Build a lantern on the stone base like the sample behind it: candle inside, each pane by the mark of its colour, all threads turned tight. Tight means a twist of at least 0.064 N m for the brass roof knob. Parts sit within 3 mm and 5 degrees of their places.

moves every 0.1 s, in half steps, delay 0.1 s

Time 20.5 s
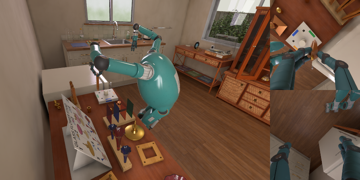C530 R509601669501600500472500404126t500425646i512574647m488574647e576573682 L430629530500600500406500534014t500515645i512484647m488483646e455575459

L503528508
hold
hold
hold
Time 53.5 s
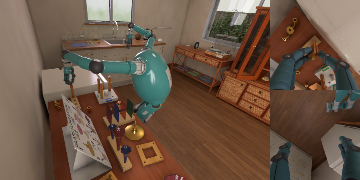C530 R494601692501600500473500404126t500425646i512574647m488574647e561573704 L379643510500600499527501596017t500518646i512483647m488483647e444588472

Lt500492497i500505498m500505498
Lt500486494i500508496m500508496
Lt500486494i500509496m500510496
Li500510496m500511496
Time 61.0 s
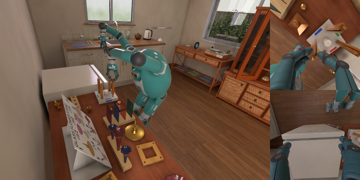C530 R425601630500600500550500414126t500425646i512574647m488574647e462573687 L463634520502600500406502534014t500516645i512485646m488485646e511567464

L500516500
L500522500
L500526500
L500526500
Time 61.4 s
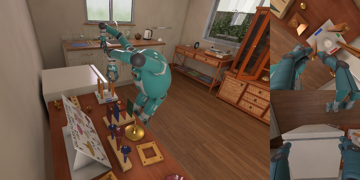C530 R425601630500600500550500414126t500425646i512574647m488574647e462573687 L463637520502600500406502533014t500516645i512485646m488485646e510569463

L500518500
L500512500
hold
hold
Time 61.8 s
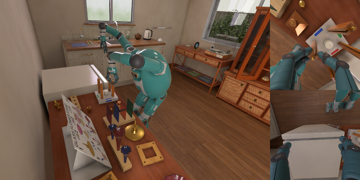C530 R425601630500600500550500414126t500425646i512574647m488574647e462573687 L463642520502600500406502533014t500516645i512485646m488485646e510571463

Li500509497m500512495
hold
L500500500t500491497i500507498m500509497
Lt500497499i500502499m500503499
Lt500501500i500499500m500499500
Lt500502500i500498500m500498500
Lt500503500i500497500m500497500
Lt500504500i500496500m500496500
Lt500505500i500494500m500494500
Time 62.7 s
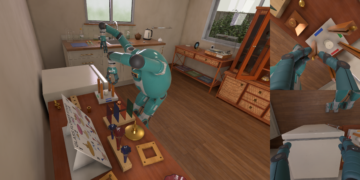C530 R425601630500600500550500414126t500425646i512574647m488574647e462573687 L463642520502600500406502533020t500519645i512483646m488482647e510571463

Li500496500m500496500
Li500497500
hold
L500498500
L500484500
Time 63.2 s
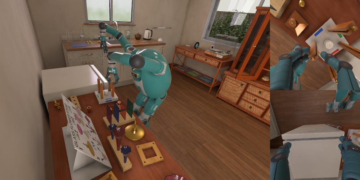C530 R425601630500600500550500414126t500425646i512574647m488574647e462573687 L463642520502600500406502533029t500524645i512478646m488478647e510571463

L500468500
L502456499
L505452494500496500500
L519466476500488500500e530480487
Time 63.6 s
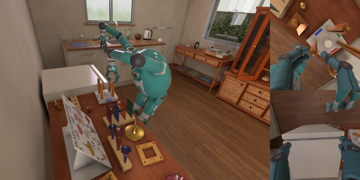C530 R425601630500600500550500414126t500425646i512574647m488574647e462573687 L464634520501600500405501533029t500524645i512478646m488478647e512567463

L532482453500480500500e551486469
L550496427500470500500e575494453
L562504410500464500500
L566510402500460500500
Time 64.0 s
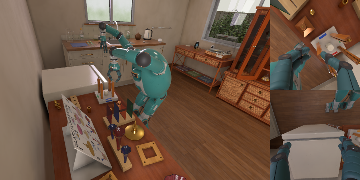C530 R425601630500600500550500414126t500425646i512574647m488574647e462573687 L470631510501600500402501519029t500524645i512478646m488478647e522565457

L568510401500460500500
L569510402499460498500
L569512402499460498500
L568512401498458501500e615520483
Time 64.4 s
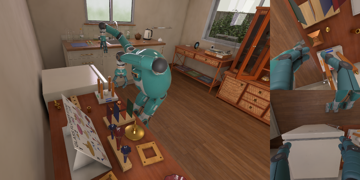C530 R425601630500600500550500414126t500425646i512574647m488574647e462573687 L485633490501600501401501489029t500524645i512478646m488478647e546569447

L566512402498460501500e612518493
L562514413500464500500e598518501
L552520426499468498500
L533526450499478498500
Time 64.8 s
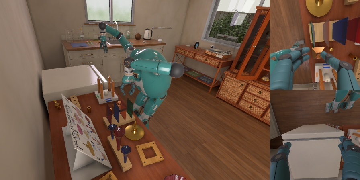C530 R425601630500600500550500414126t500425646i512574647m488574647e462573687 L499636469500600501408500461029t500524645i512478646m488478647e570573444

L517528472499486498500
L506520491
L502508499498498501500
hold
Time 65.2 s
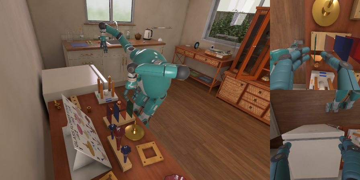C530 R425601630500600500550500414126t500425646i512574647m488574647e462573687 L504641462501600500413501450029t500524645i512478646m488478647e576576445

hold
L500506500t500496500i500504500m500504500
L500516500502502499500t500495500i500505500m500505500
L500522500t500495500m500505500
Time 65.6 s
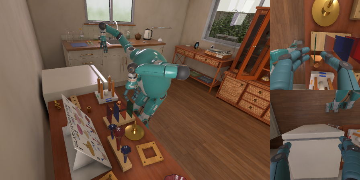C530 R425601630500600500550500414126t500425646i512574647m488574647e462573687 L504641462500600500413500450028t500523645i512478646m488478647e577576445

L499524498500500500500t500497499m500502499
L499526498t500490496i500508497m500508497
L498526501t500497499i500502499m500502499
L500520500t500492497i500506498m500506498
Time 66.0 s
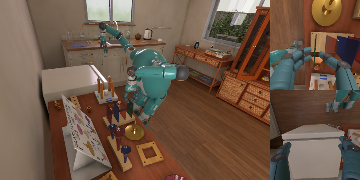C530 R425601630500600500550500414126t500425646i512574647m488574647e462573687 L504646462501600500413501450016t500517644i512483646m488483646e576577444

L500512500t500490496i500508497m500508497
L500506500t500502501i500499501m500499501
Lt500508504i500495503m500495503
Lt500511504i500493503m500493503
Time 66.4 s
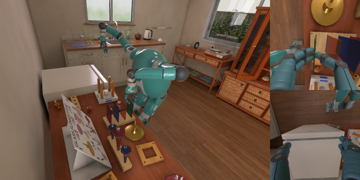C530 R425601630500600500550500414126t500425646i512574647m488574647e462573687 L504649462500600500413501450001t500508641i512490644m488490643e575578444

Lt500506502
Lt500502500i500499500m500499500
hold
Lt500496500i500504500m500504500
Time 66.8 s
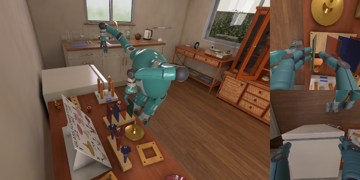C530 R425601630500600500550500414126t500425646i512574647m488574647e462573687 L504650462500600500413501450018t500518645i512483647m488483646e575578444

Li500505500
Lt500496500i500505500m500504500
Lt500496500i500505500m500505500
Lt500496500i500505500m500505500
Lt500496500i500505500m500505500
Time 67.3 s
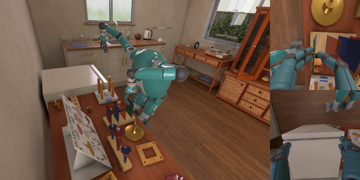C530 R425601630500600500550500414126t500425646i512574647m488574647e462573687 L504650462500600500413501450009t500514645i512488647m488488646e575578444

Lt500496500i500505500m500505500
Lt500496500i500505500m500505500
Lt500496498i500504498m500503498
Lt500486492i500512494m500511494
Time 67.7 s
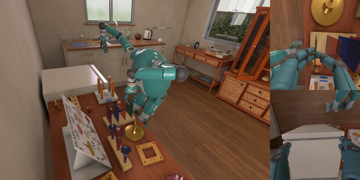C530 R425601630500600500550500414126t500425646i512574647m488574647e462573687 L504649462500600500413500450000t500510646i512493647m488493647e575578444

Lt500476485i500519489m500518490
Lt500474483i500521488m500520489
L500498500t500474484
L500484500t500475485
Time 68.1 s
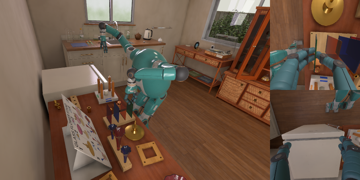C530 R425601630500600500550500414126t500425646i512574647m488574647e462573687 L504650462501600500413501450000t500508644i512494646m488494646e575578444

L500464500
L498438504
L494416512500502500500
L480402533502502499500
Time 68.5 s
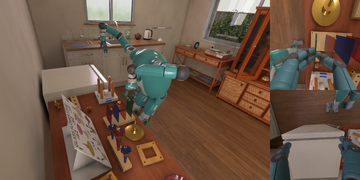C530 R425601630500600500550500414126t500425646i512574647m488574647e462573687 L504640463500600500413500450000t500508644i512494646m488494646e576576445

L464402555500504497500e442462503
L446422578500504497500
L433444594502502496500
L420458596502502496500
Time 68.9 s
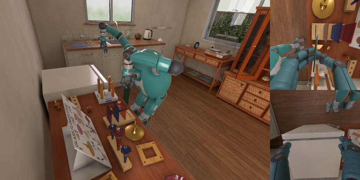C530 R425601630500600501550500414126t500425646i512574647m488574647e462573687 L495622476502600500412502452000t500508644i512494646m488494646e565569445

L410460590502502499500e380462531
L404462582502502499500e383462544
L401462575502504499500e387464556
L399460572502504499500
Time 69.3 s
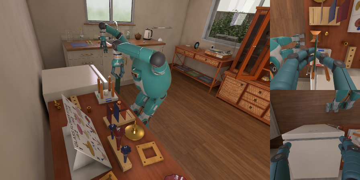C530 R425601630500600501550500414126t500425646i512574647m488574647e462573687 L472612496505600501411505454000t500508644i512494646m488494646e533559455

L398460570502504499500
L396462571502502499500
L398462570502502499500
L407468566502502499500
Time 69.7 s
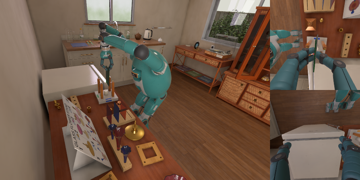C530 R425601630500600501550500414126t500425646i512574647m488574647e462573687 L453605509506600502411507456000t500508644i512494646m488494646e515557467

L418478557503502500500
L442496539501502502500
L466508521
L485510506
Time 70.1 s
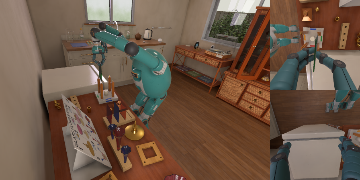C530 R425601630500600501550500414126t500425646i512574647m488574647e462573687 L438602520507600503410508458000t500508644i512494646m488494646e500557484

hold
hold
hold
L499504498500498497500
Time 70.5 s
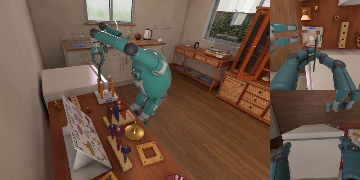C530 R425601630500600500550500414126t500425646i512574647m488574647e462573687 L436603520507600503410507457000t500508644i512494646m488494646e498558486

L498510497502496496500
L498516497
L499518498
L500516500499500498500
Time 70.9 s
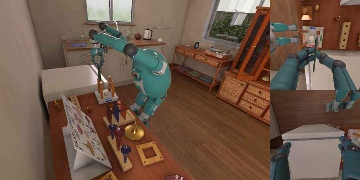C530 R425601630500600500550500414126t500425646i512574647m488574647e462573687 L436605520508600504411509456000t500508644i512494646m488494646e498559486

L500512500
hold
L500502500
hold
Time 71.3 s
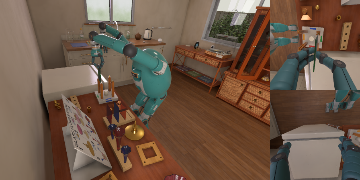C530 R425601630500600500550500414126t500425646i512574647m488574647e462573687 L436608520509600503411510456000t500508644i512494646m488494646e497560485

hold
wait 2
L500510500
L500524500
L500536500
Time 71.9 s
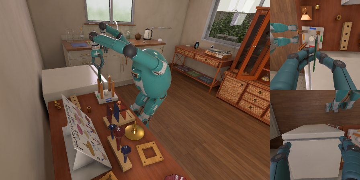C530 R425601630500600500550500414126t500425646i512574647m488574647e462573687 L436609520509600503411510456000t500508644i512494646m488494646e497561485

L500544500
L500558500e498518487
L499570498e496524485
L499576498e495526486
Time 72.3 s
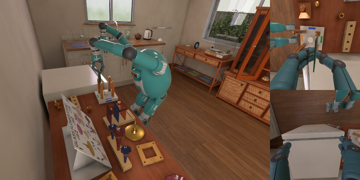C530 R425601630500600500550500414126t500425646i512574647m488574647e462573687 L436622520509600503411510456000t500508644i512494646m488494646e496566482

L498576501e492530489
L498574501
L500574500
L500560500
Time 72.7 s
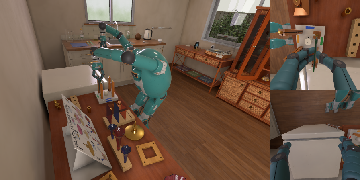C530 R425601630500600500550500414126t500425646i512574647m488574647e462572687 L436637520509600503411510456000t500508644i512494646m488494646e495571480

L500540500
L500518500
L500504500500500503500
Lt500476486i500521488
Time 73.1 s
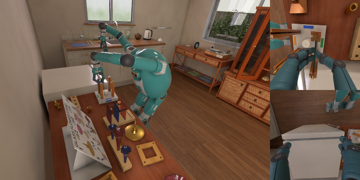C530 R425601630500600500550500414126t500425646i512574647m488574647e462572687 L436644520509600504411510456000t500508644i512494646m488494646e494575479

hold
Lt500481490i500517491m500515492
L500502500t500493497i500506498m500505498
Lt500501500i500499500m500499500
Lt500502500i500498500m500498500
Lt500503500i500497500m500497500
Lt500504500i500496500m500496500
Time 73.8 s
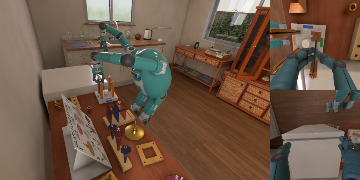C530 R425601630500600500550500414126t500425646i512574647m488574647e462572687 L436644520508600503411509456000t500510644i512493646m488492646e494575478

Lt500508500i500491500m500492500
Lt500506501i500493500
Lm500495501
hold
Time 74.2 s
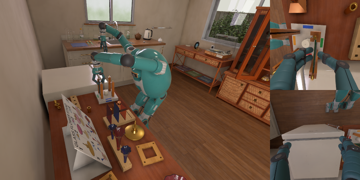C530 R425601630500600500550500414126t500425646i512574647m488574647e462572687 L436644520508600503411509456013t500516645i512486646m488486646e494575478

L500496500
L500482500
L500462500
L504436495
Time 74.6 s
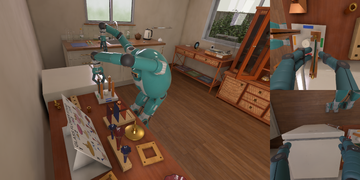C530 R425601630500600500550500414126t500425646i512574647m488574647e462572687 L436643520508600503411509456017t500518645i512484646m488484647e494574478

L512420486
L532424463498498501500
L556442438498498501500
L572466416500498503500
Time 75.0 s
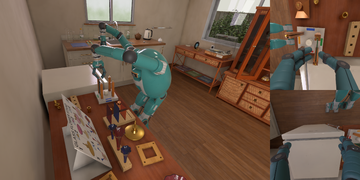C530 R425601630500600500550500414126t500425646i512574647m488574647e462572687 L439628516507600503411508456017t500518645i512484646m488484647e499567476

L580486407500498503500
L582498403498496501500e597494426
L582502403498496501500e600496437
L583502404498498501500
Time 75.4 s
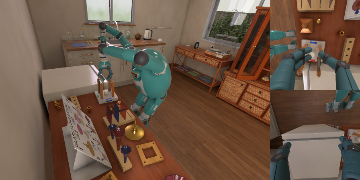C530 R425601630500600500550500414126t500425646i512574647m488574647e462573687 L458623495505600502412505453017t500518645i512484646m488484647e524564456

L583500404497498502500
L583500402
L582502403498498501500
L582512406500498503500
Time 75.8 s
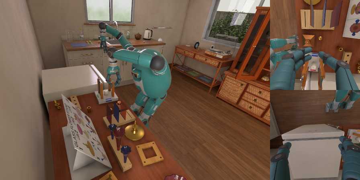C530 R425601630500600500550500414126t500425646i512574647m488574647e462573687 L474623477503600501412503452017t500518645i512484646m488484647e542567449

L576526412500498503500
L560550430498498501500e576522490
L539572453498498501500
L519570476498498501500
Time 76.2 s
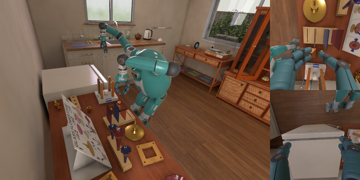C530 R425601630500600500550500414126t500425646i512574647m488574647e462573687 L489629458501600501413501451017t500518645i512484646m488484647e563572444

L507554490
L500528497
hold
hold
